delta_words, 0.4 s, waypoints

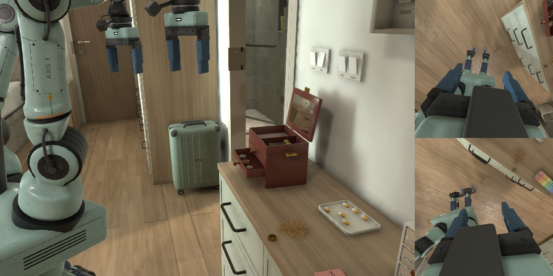R -48 100 794, 0 100 1, 79 0 -62, 78. L -260 129 1039, 0 100 0, 85 0 -53, 94. Camera 519, -1 34 94, 100 4 0

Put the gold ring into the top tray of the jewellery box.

R right 79 down 113 near 46 cw 12 tipright 1 close 10 L right 0
